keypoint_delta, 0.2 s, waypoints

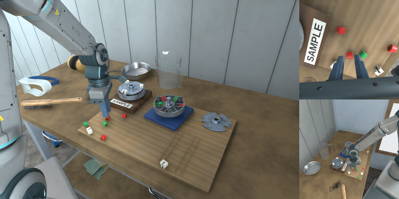R -187 459 592, 1 100 0, -7 0 -100, 23. Camera 1371, -3 57 82, 100 6 0

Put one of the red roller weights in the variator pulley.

R498501500500499500500499500
